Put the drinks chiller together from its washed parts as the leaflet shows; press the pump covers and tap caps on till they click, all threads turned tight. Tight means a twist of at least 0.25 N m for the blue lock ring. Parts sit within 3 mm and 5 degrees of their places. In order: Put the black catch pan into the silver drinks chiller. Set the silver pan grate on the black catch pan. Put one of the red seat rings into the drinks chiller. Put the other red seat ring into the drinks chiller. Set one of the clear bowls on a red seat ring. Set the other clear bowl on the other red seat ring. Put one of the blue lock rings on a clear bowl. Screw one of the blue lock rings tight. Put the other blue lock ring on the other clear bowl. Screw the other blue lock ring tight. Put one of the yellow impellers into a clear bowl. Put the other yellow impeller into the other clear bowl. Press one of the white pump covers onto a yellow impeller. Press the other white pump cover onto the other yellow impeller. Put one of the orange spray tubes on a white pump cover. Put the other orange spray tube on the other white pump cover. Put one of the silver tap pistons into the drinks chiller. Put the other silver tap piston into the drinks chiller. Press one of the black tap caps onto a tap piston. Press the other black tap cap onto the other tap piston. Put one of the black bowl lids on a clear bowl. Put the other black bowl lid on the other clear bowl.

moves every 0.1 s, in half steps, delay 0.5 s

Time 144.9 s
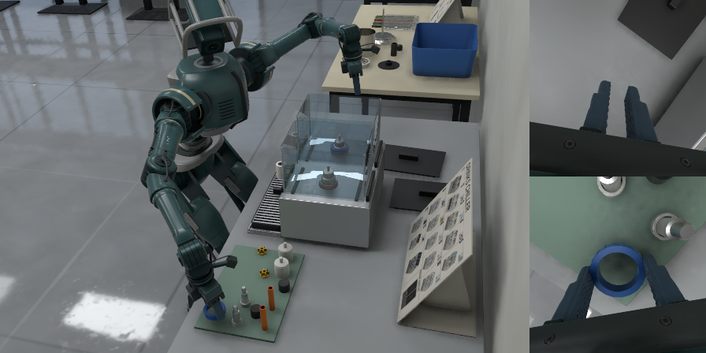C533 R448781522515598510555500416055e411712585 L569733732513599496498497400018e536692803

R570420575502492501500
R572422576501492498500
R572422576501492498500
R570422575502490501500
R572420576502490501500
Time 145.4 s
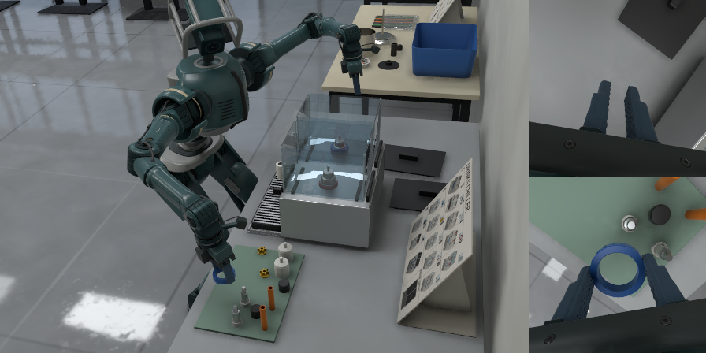C533 R458758533514599509558499418055e403701586 L569733732513599496498497400018e536692803

R571420578500492500500e542456507
R571420578501492498500e547452511
R572420576501492498500
R570420575500492500500
R570422575500492500500
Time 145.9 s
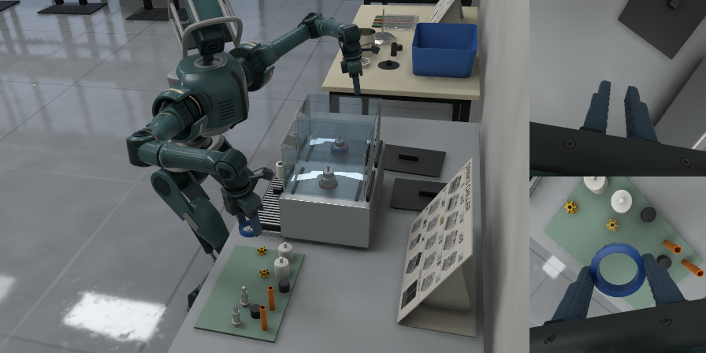C533 R476737553513599511564500423055e406694587 L569733732513599496498497400018e536692803

R571424578500492500500
R573432579500492500500
R579454585501490498500e574462536
R581480590501490498500e571472538
R575506584500490500500e563488530
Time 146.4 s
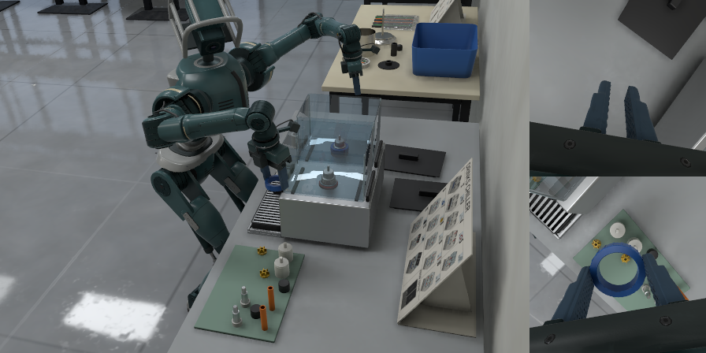C533 R495715574512599512570500428055e419682591 L569733732513599496498497400018e536692803

R567528572500492500500e554502522
R554562556501494498500e538514508
R543590546501494498500
R535606539
R532610535500496500500
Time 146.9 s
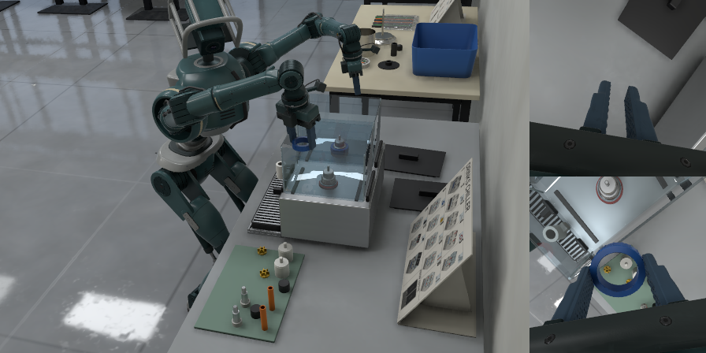C533 R514701596511599513575500434055e438672599 L569733732513599496498497400018e536692803

R522594526
R512572513501498498500
R503538503
R500512500
hold
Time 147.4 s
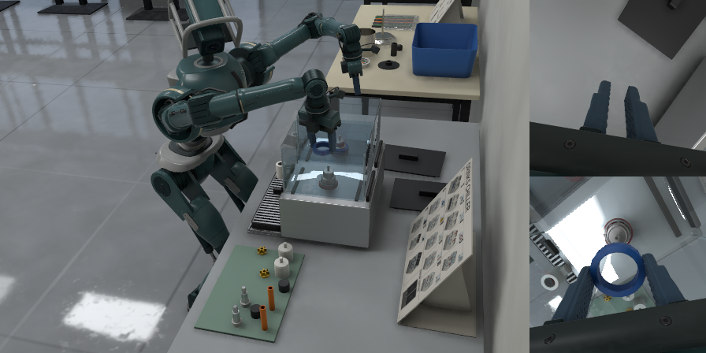C533 R528719611511599513579500439055e448677601 L569733732513599496498497400018e536692803

hold
hold
R500504500
R500508500
R500512500
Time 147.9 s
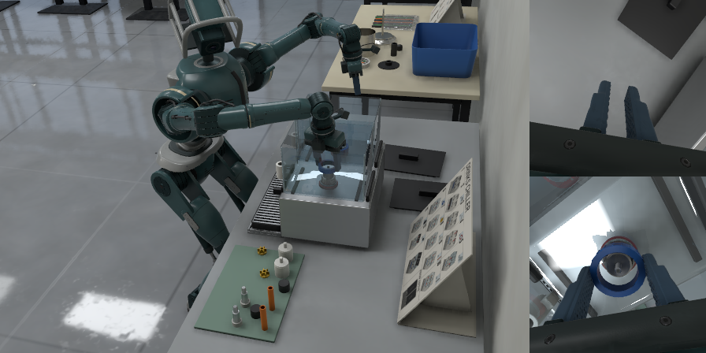C533 R531734615511598514580500440055e450683600 L569733732513599496498497400018e536692803

R500512500
R500510500
R500510500
R500512500
R500512500
R498512499
R498512499
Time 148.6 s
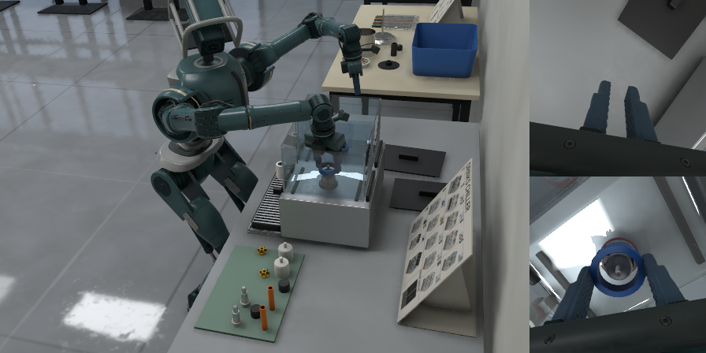C533 R531736615511598514580500440055e451684599 L569733732513599496498497400018e536692803

R500512500
R500510500e504498501
R500510500e501494503
R500510500e502500501
R500512500
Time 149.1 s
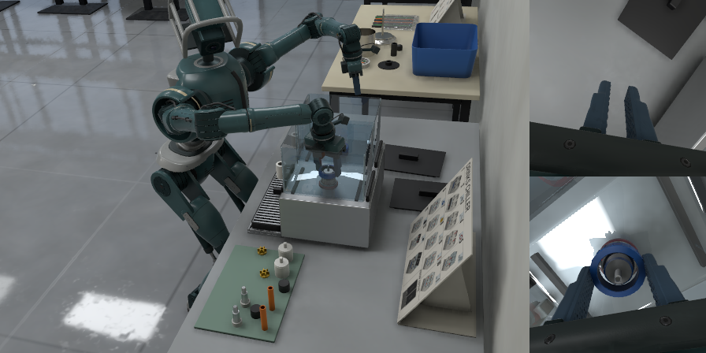C533 R531739615511598514580499440055e451685599 L569733732513599496498497400018e536692803

R500512500
R499510502
R499512502
R500500500
hold
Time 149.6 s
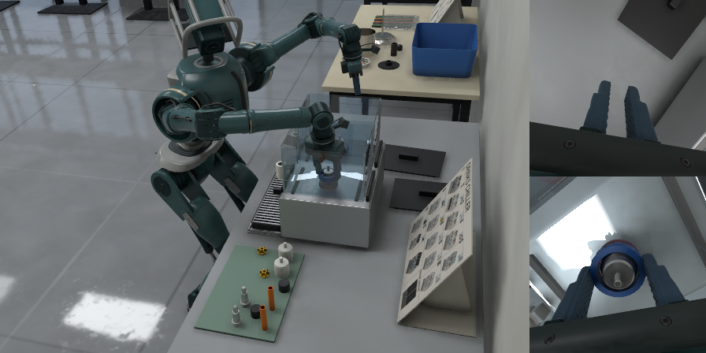C533 R531742615511598514580500440055e451685599 L569733732513599496498497400018e536692803

hold
hold
hold
hold
R499500502500542500500
R500500500500586500500
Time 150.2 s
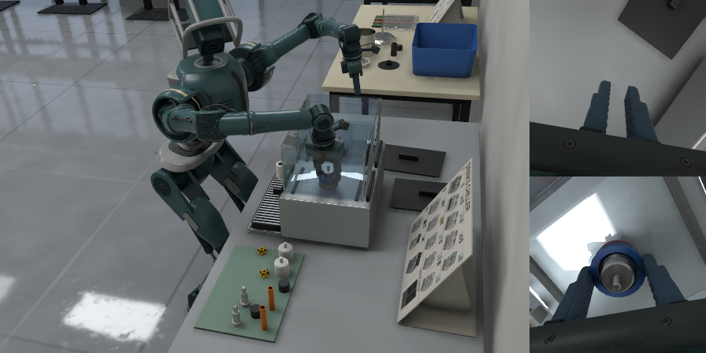C533 R532743615511598514580500440055e451686599 L569733732513599496498497400018e536692803

R500500500500608500500
R500500500500610500500e495464513
R500500500501610498500
R500500500501608498500
R500500500498608499500e515466529
R500498500498608499500
R500498500499610497500e523486524
